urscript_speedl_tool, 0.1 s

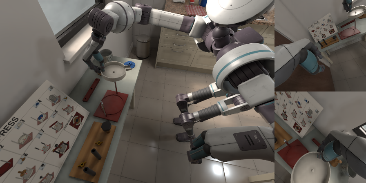R -198 479 555, 28 96 0, -96 28 -4, 0, tips 21 49 153, 29 67 154, 5 68 154. L 203 383 94, 0 100 0, 100 0 -2, 28, tips 21 -34 153, 30 -82 155, 6 -82 154. Base. Camera 715, 2 77 64, 100 -2 0

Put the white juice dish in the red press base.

speedl(in_tool([0.086, 0.012, -0.019, 0.03, 0.21, 0.68]), a=5) # right
rq_move(254) # right
set_thumb([0.000, 0.000, 0.000]) # right
set_index([0.000, 0.000, 0.000]) # right
set_middle([0.000, 0.000, 0.000]) # right
speedl(in_tool([0.000, 0.000, 0.000, 0.00, 0.00, 0.00]), a=5) # left
rq_move(195) # left
set_thumb([0.000, 0.000, 0.000]) # left
set_index([0.000, 0.000, 0.000]) # left
set_middle([0.000, 0.000, 0.000]) # left
set_base([0.000, 0.000, 0.00])
